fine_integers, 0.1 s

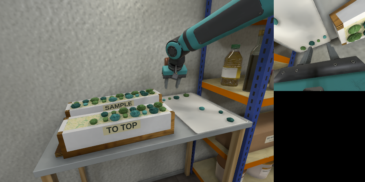R 817 178 115, 43 -11 -90, 24 97 0, 48. Camera 184 507 334, 92 -20 -33, -23 -97 -5
81652,17815,11459,3181,26628,-759,4798

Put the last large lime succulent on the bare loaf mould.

84581,12491,8970,1978,26035,-482,4799
